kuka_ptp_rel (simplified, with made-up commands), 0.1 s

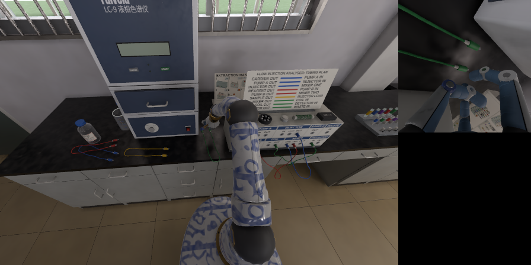R joints 5 52 7 80 -6 24 -2, 715 5 45, 41 4 -91, 91 8 41, 27, tips 0 28 102, 16 9 133, -16 9 133. Torso joints 544. Base. Head -5 47. Camera 20 144 748, 68 -6 -73, -9 -100 0

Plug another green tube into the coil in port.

PTP_REL {A1 0.53, A2 0.60, A3 0.37, A4 0.55, A5 -0.18, A6 -1.08, A7 -0.72}
GRIP(27.4)
